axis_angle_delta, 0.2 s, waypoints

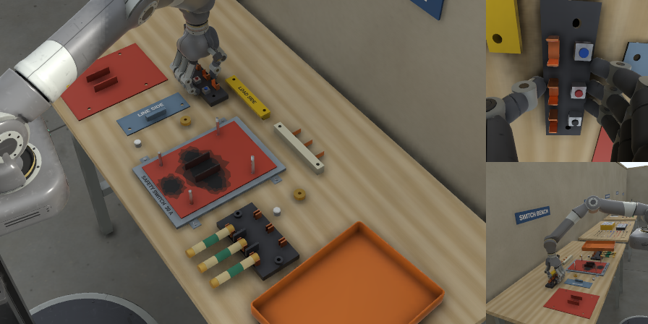R 621 383 886, -3 0 -100, -99 -16 3, 51, tips 0 -39 175, 30 36 178, 0 36 178, -30 36 178. Base. Camera 136 -1093 2293, 25 61 -75, 91 -42 -4

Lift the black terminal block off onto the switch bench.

position: 0.0 -0.1 0.1; rotation: 0.45 -0.86 -0.23 0.1; gripper: 3.7; thumb: 0.0 1.7 -0.4; index: 0.0 -1.0 -0.2; middle: 0.0 -1.0 -0.2; ring: 0.0 -1.0 -0.2
base: 0.0 0.0 0.0
